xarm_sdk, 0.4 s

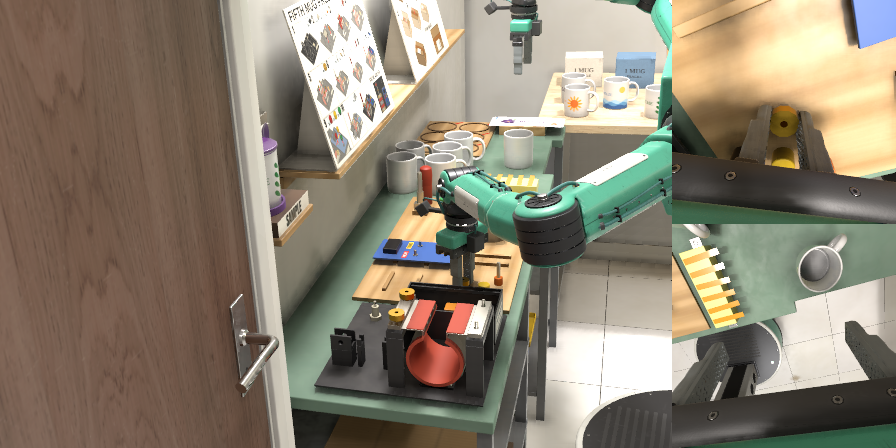R 517 -397 306, 0 0 -100, 0 -100 0, 110. L 494 301 24, 0 0 -100, -42 -91 0, 24. Base. Camera 69 1851 849, 38 -84 -39, -92 -38 -7
right.set_servo_cartesian([516.7, -397.3, 306.5, -179.9, 0.1, 0.0])
right.set_gripper_position(850)
left.set_servo_cartesian([493.7, 301.5, 23.7, 180.0, 0.3, -24.7])
left.set_gripper_position(187)
base.move(0.0, 0.0, 0.0)

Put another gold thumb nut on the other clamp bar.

right.set_servo_cartesian([516.8, -397.3, 306.4, -180.0, 0.0, 0.0])
left.set_servo_cartesian([493.4, 301.6, 50.6, 180.0, 0.3, -24.7])
left.set_gripper_position(0)
base.move(0.0, 0.1, 0.0)
